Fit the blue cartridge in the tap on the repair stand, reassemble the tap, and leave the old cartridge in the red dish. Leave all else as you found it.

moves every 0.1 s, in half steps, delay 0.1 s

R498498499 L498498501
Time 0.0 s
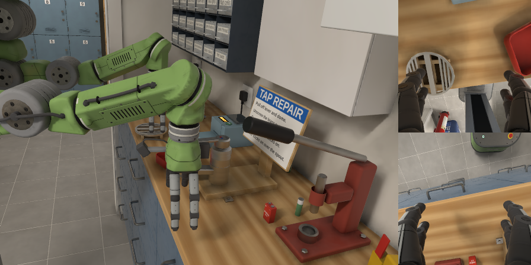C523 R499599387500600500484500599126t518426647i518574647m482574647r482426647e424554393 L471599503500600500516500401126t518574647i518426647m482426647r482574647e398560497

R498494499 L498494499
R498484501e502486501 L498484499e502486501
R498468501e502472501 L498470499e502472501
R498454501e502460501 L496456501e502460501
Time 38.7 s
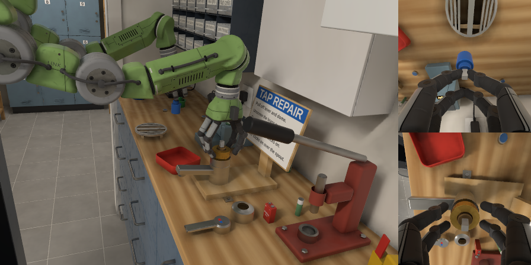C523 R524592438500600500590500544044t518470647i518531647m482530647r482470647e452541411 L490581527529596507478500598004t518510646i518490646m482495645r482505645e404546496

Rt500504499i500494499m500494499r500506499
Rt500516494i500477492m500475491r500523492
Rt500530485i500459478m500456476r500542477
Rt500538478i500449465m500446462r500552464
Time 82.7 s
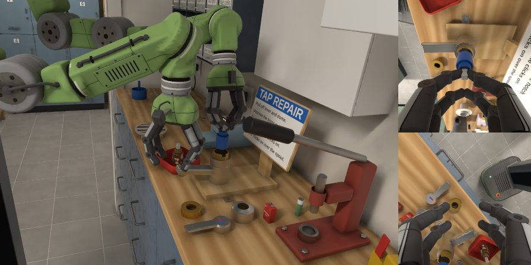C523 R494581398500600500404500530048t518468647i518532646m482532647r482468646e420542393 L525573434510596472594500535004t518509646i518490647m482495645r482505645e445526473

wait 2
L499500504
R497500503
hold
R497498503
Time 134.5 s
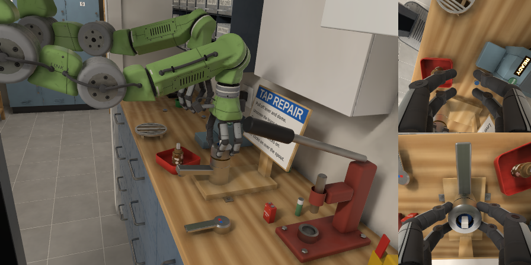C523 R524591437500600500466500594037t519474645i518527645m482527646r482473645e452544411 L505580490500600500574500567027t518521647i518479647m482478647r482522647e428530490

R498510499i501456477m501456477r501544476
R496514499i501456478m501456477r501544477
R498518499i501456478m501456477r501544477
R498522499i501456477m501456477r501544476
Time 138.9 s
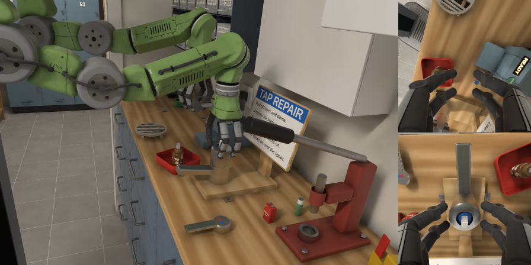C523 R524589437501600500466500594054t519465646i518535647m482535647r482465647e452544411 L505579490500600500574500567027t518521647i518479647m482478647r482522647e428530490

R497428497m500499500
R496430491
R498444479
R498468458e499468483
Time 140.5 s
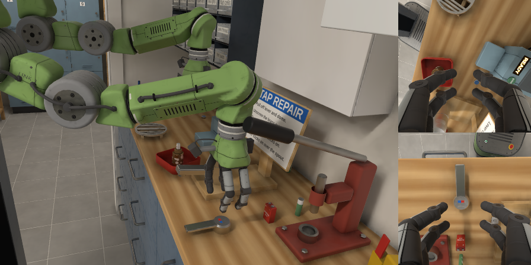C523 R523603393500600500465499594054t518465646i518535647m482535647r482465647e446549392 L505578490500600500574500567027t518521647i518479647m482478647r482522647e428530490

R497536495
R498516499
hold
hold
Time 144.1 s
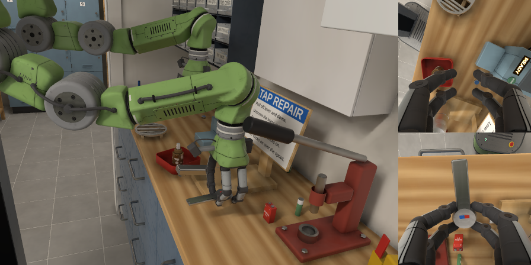C523 R523596399501600500466500594019t519483646i518518646m482517646r482483645e447546395 L505578490500600500574500567027t518521647i518479647m482478647r482522647e428530490

R499420575499502502500m500464480
R500426581500502500500t499525487i500463479m500465480r500533482
R500434587500502500500
R499442589
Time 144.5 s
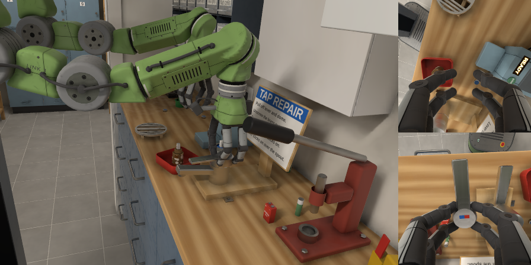C523 R523580415501600500467501595019t520483646i518518646m482517646r482483645e450538402 L505579490500600500574500567027t518521647i518479647m482478647r482522647e428530490

R498458587500502500500e520460539
R498478580502504501500t498526487i501462478m501464480r501534481e517470536
R498500564
R499520546500502500500
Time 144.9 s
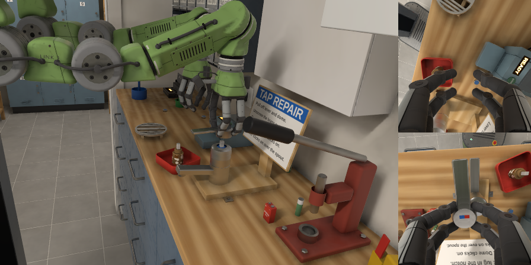C523 R523573433500600500469500595019t519483646i518518646m482517646r482483645e453533410 L505579490500600500574500567027t518521647i518479647m482478647r482522647e428530490

R497528524500502500500
R497526510
R498516501
hold
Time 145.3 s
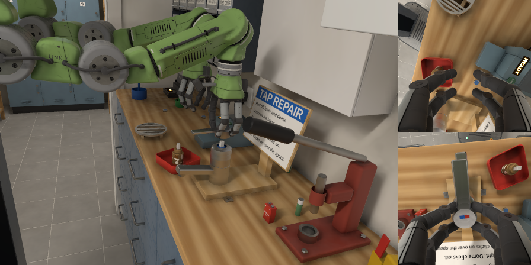C523 R524579438500600499470501595019t519483646i518518646m482517646r482483645e453536411 L505579490500600500574500567027t518521647i518479647m482478647r482522647e428530490

hold
Rt499525487i501462478m501464480r501534482
hold
R498498499502502501500
R499500498
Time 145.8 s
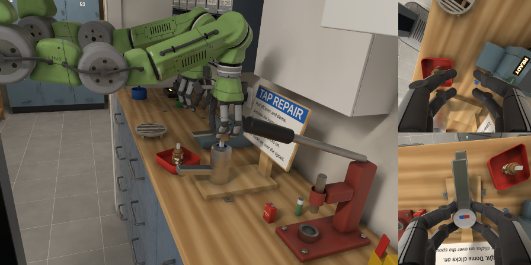C523 R524579438500600500470500596019t519483646i518518646m482517646r482483645e453536411 L505579490500600500574500567027t518521647i518479647m482478647r482522647e428530490

R497502495502502501500
R497506495i501462477m501464479r501534481
R497508497i501462477m501464479r501534481
R498510499t498526487i501462477m501464479r501534481
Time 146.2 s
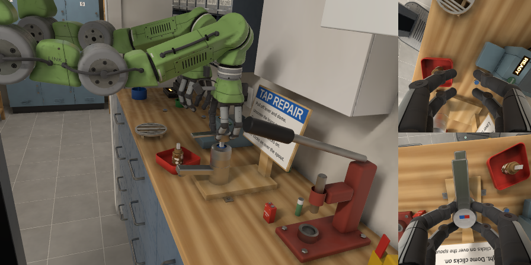C523 R524581437500600501472499596019t519483646i518518646m482517646r482483645e453537411 L505579490500600500574500567027t518521647i518479647m482478647r482522647e428530490

R498510499i501461477m501463479r501535481
R498510499i501461477m501463479r501535481
R498508499i501461477m501463479r501535481
R496508499i501462477m501463479r501534481
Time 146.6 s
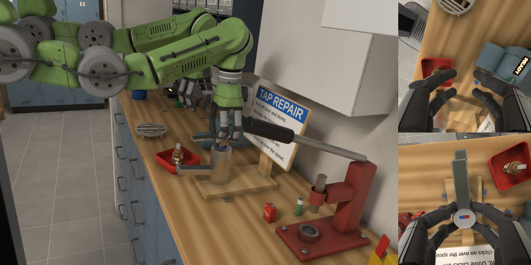C523 R524583437500600501472499596019t519483646i518518646m482517646r482483645e453538411 L505579490500600500574500567027t518521647i518479647m482478647r482522647e428530490

R496508499i501462477m501464479r501534481
R496510499i501462477m501464479r501534481
R498510499i501462477m501463479r501534481
R498514499t499526486i501461477m501463479r501535481
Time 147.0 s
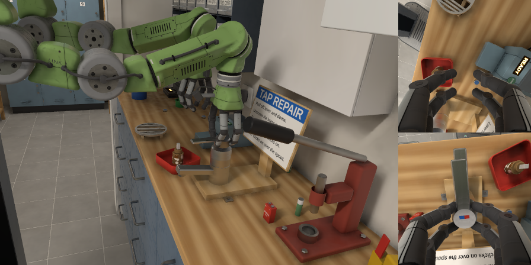C523 R524584437500600501472499596019t519483646i518518646m482517646r482483645e453539411 L505578490500600500574500567027t518521647i518479647m482478647r482522647e428530490

R496518499t499527486i501461477m501463478r502535480
R496522499i501461476m501462478r502536480
R496526499t498528485i501459475m501461477r502537479
R496530499t499529485m500460476r500539477
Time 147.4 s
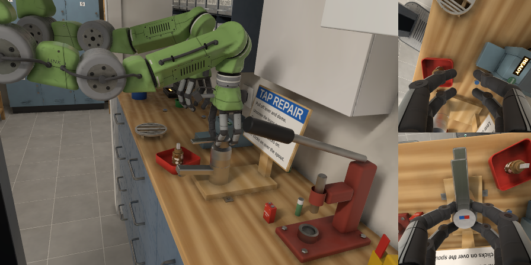C523 R524585437501600501472499596018t519483645i518518646m482517645r482483645e453539411 L504578490500600500574500567027t518521647i518479647m482478647r482522647e428530490

R496534499t499529484i500458474m500460475r500539476
R496538499
R497540497499500504500m500460474r500540475
R504500501500500500500t498530483i500457473m500459473r500541474 L504502501
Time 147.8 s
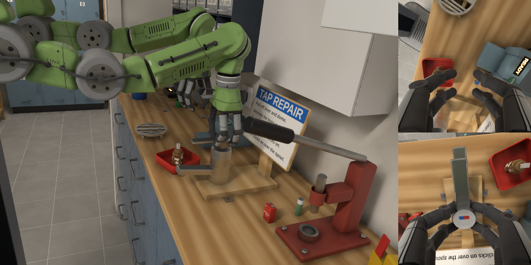C523 R524585438501600502471499596018t520484645i518517645m482516645r482483645e454540411 L504578490500600500574499567027t518521647i518479647m482478647r482522647e429530490

hold
R502502501
hold
hold
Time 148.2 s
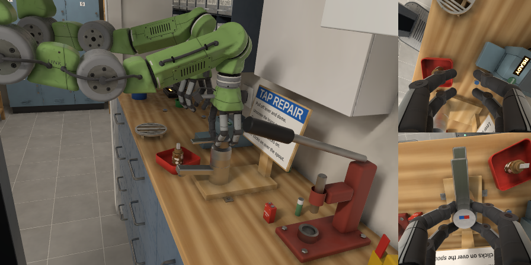C523 R524585438501600502471499596018t520484645i518518645m482516645r482483645e453540411 L504579490500600500574500567027t518521647i518479647m482478647r482522647e429530490

hold
R502494501
R502488501
hold
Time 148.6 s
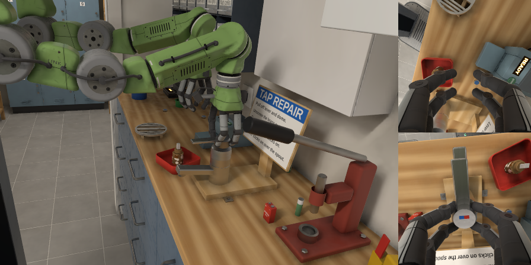C523 R524585438500600502471499596018t520484645i518518645m482516645r482483645e453540411 L504579490500600500574500567027t518521647i518479647m482478647r482522647e428530490

hold
R502492501
R502494501
R502496501
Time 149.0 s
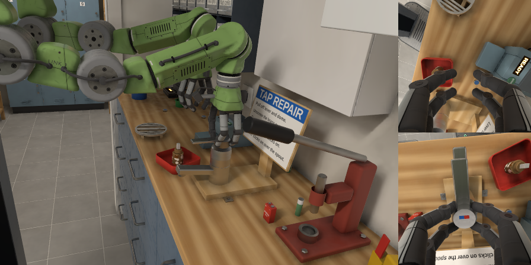C523 R524585438500600502471499596018t520484645i518518645m482516645r482483645e453540411 L504578490500600500574500567027t518521647i518479647m482478647r482522647e428530490

hold
hold
R498498499500500500500 L498496499
hold
hold
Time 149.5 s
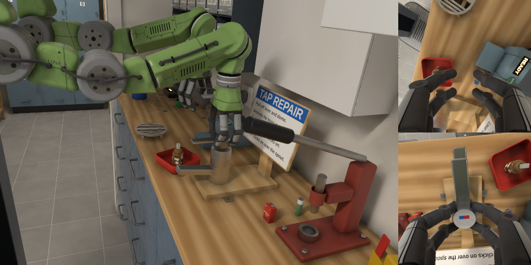C523 R524585438500600502471498596018t520484645i518518645m482516645r482483645e453540410 L504578490500600500574500567027t518521647i518479647m482478647r482522647e428530490

L498498499
L498492499
hold
hold
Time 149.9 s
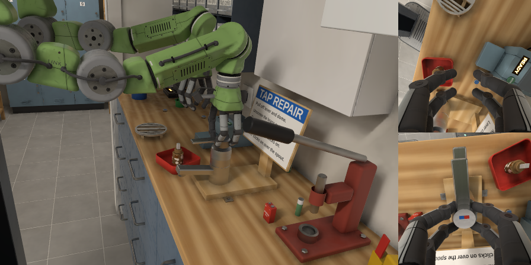C523 R524585438500600502471498596018t520484645i518518645m482516645r482483645e453540410 L505577490500600500574500567027t518521647i518479647m482478647r482522647e428529490

hold
Rt499522489i500467483m500469483r500531484 Lt500503500i500497500m500497500r500503500
Rt500507498i500489497m500490497r500510497 Lt500509500i500491500m500492500r500508500
Rt500499500i500500501m500501500r500499500 Lt500514500i500486500m500486500r500514500
Rt500499500i500501500m500501500 Lt500516500i500483500m500483500r500517500
Rt500499499i500501499m500501499r500499499 Lt500517500i500482500m500482500r500518500
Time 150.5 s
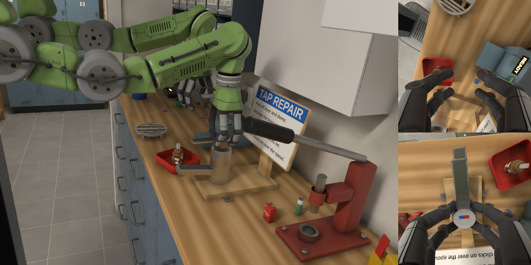C523 R524585438501600502471499596021t521482646i518519646m482518646r482481646e453540410 L504577490500600500574500567043t518530647i518471647m482471647r482529647e428529490

Rt499499499i500501499m500501499 Lt500517500i500482500m500482500r500518500
Rt499494500i500506500m500507500r500494500 L498500499t500517500i500482500m500482500r500518500
Rt498485501i500514500m500515501r500486501 Lt500517499i500482499m500482499r500518499
Rt498478501i500520500m500522501r500481501 Lt500517499i500482499m500482499r500518499
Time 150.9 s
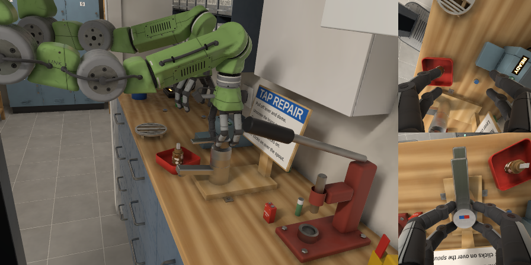C523 R524585438500600502471499596027t520479645i518522646m482520645r482479645e453540410 L505577490500600500574500567087t518552647i518449647m482449647r482551647e428529490

Rt499480501i500519501m500520501r500481501 Lt500516500i500482500m500483500r500518500
Rt500484500i500517500m500518500r500482500 Li500488500m500488500r500512500
Rt500485500i500516500m500516500r500483500 Lt500505500
Rt500484500i500517500m500517500r500482500
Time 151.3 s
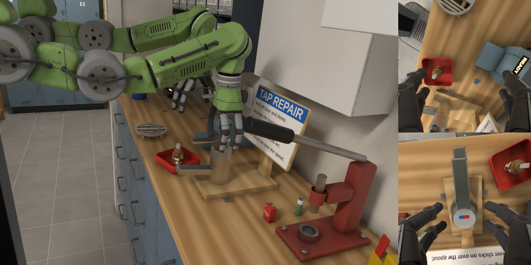C523 R524585438501600502471499596078t519452647i518546647m482546647r482454647e453540410 L505578490500600500574500567126t518573647i518426647m482426647r482574647e428529490

Rt500483500i500518500m500518500r500482500
Rt500482500i500518500m500518500r500482500
Rt500490501i500514500m500514500r500486500
Rt500493500
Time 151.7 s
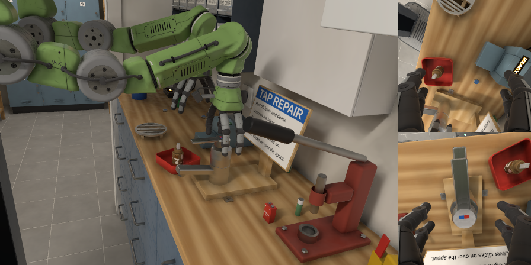C523 R524585438500600502471499596124t519430647i518569647m482569647r482431647e453540410 L505578490500600500574500567126t518574647i518426647m482426647r482574647e428529490

Rt500498500
hold
hold
R496494499
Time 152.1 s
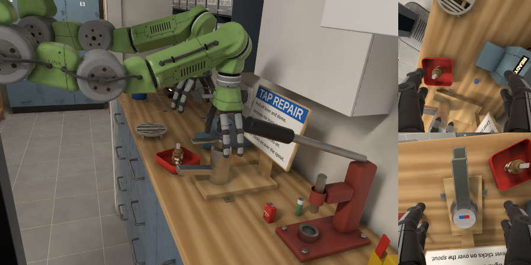C523 R524585438500600502471499596126t519426647i518574647m482574647r482426647e453540410 L505578490500600500574500567126t518574647i518426647m482426647r482574647e428529490

R498474499
R501454498
R501438490
R496430476498500499500
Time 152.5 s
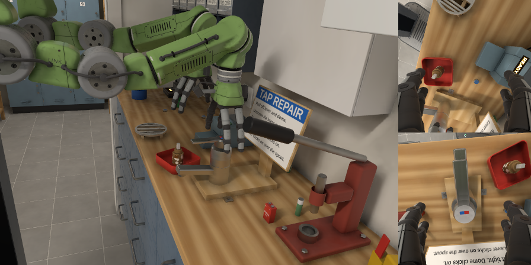C523 R524579437501600502471499596126t519426647i518574647m482574647r482426647e454535410 L505578490500600500574500567126t518574647i518426647m482426647r482574647e428529490

R494424457e497442482
R490424439e489430474
R490430433e487430471
R492442441498500499500e490444476
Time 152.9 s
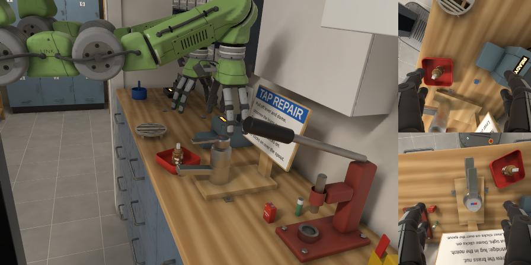C523 R524565429501600501471499596126t519426647i518574647m482574647r482426647e452526407 L505578490500600500574500567126t518574647i518426647m482426647r482574647e428529490

R494458455
R496472470
R498484485
hold
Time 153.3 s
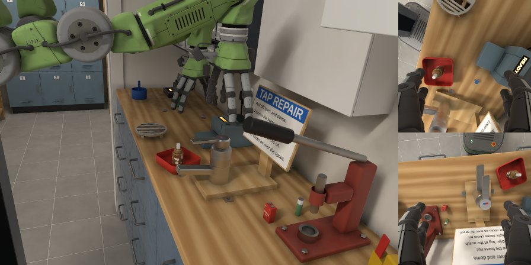C523 R523556419502600501471500596126t519426647i518574647m482574647r482426647e450518403 L504577489500600500574500567126t518574647i518426647m482426647r482574647e428529490

hold
hold
hold
hold
L496494499
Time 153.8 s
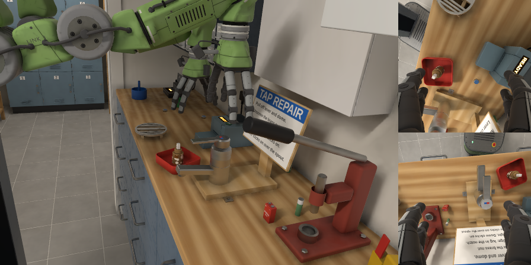C523 R523555419502600500471500596126t519426647i518574647m482574647r482426647e450517403 L505577490500600500574500567126t518574647i518426647m482426647r482574647e428529490

L496490499
hold
L498496499
hold
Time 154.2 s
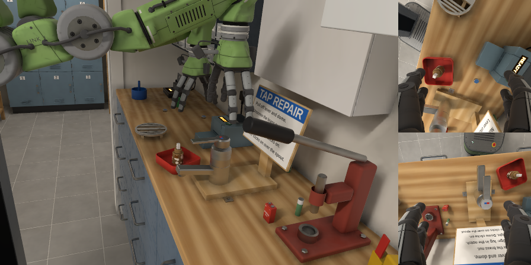C523 R523555419502600500471500596126t519426647i518574647m482574647r482426647e450517403 L504576489500600500574500567126t518574647i518426647m482426647r482574647e428529489

hold
hold
hold
hold
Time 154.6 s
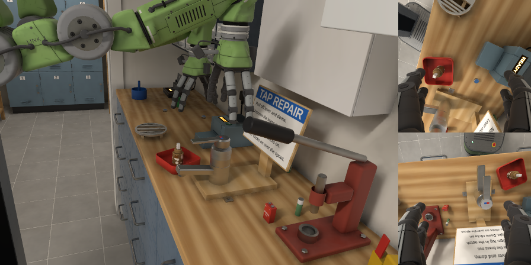C523 R523555419502600500471500596126t519426647i518574647m482574647r482426647e450517403 L505576489500600500574500567126t518574647i518426647m482426647r482574647e428529489

hold
hold
hold
hold
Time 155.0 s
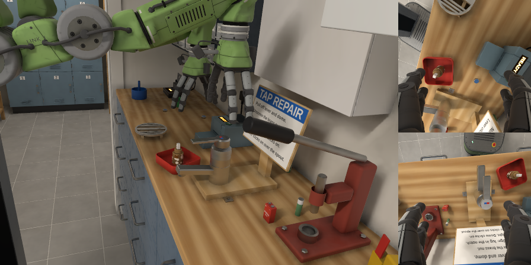C523 R523555419502600500471500596126t519426647i518574647m482574647r482426647e450517403 L505576489500600500574500567126t518574647i518426647m482426647r482574647e428529489

done
